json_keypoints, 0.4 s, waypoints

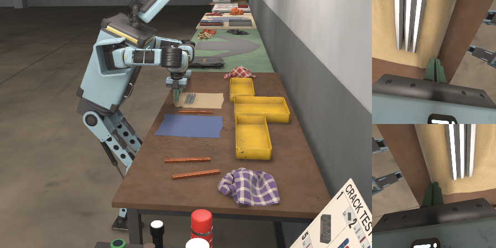R 338 -88 31, -5 0 -100, 100 -3 -5, 2. L 342 102 32, -4 0 -100, -100 -2 4, 2. Base. Camera 651 -2140 701, -12 92 -37, 99 12 -1
{"right": {"points": [343.7, -88.3, 151.3, 327.2, -88.1, 32.0, 349.1, -88.7, 31.0]}, "left": {"points": [346.7, 102.7, 151.5, 330.9, 102.1, 32.0, 353.0, 102.6, 31.2]}, "base": [0.0, 0.0, 0.000]}

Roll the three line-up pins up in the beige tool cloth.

{"right": {"points": [383.3, -88.9, 174.1, 351.3, -88.6, 58.0, 371.5, -89.1, 54.2]}, "left": {"points": [384.1, 103.1, 174.5, 354.2, 102.5, 57.8, 373.9, 103.0, 54.5]}, "base": [-0.1, -0.2, 0.000]}
